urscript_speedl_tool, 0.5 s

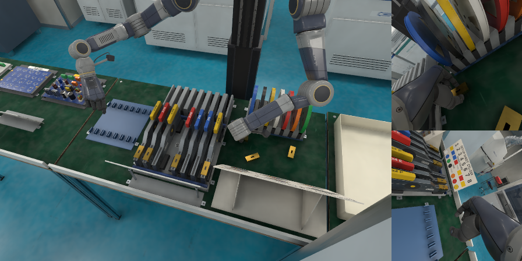R -440 704 654, -16 98 -8, 46 0 -89, 16, tips 15 25 124, 15 68 125, 6 43 74, -10 40 66, -21 39 59. L 154 900 613, 0 100 0, -23 0 -97, 10, tips 15 -29 125, 15 -64 126, 6 -44 74, -10 -41 66, -22 -39 59. Base. Camera 1716, -5 80 59, 100 7 0

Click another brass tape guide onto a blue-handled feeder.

speedl(in_tool([0.000, 0.000, 0.000, 0.00, 0.00, 0.00]), a=5) # right
rq_move(214) # right
set_thumb([0.000, 0.000, 0.000]) # right
set_index([0.000, 0.000, 0.000]) # right
set_middle([0.000, 0.000, 0.000]) # right
set_ring([0.000, 0.000, 0.000]) # right
set_little([0.000, 0.000, 0.000]) # right
speedl(in_tool([-0.002, 0.002, -0.036, 0.00, 0.00, -0.02]), a=5) # left
rq_move(255) # left
set_thumb([0.002, -0.020, -0.007]) # left
set_index([0.004, 0.015, -0.005]) # left
set_middle([0.000, -0.001, -0.011]) # left
set_ring([0.000, 0.000, -0.009]) # left
set_little([0.002, 0.000, -0.007]) # left
set_base([0.000, 0.000, 0.000])
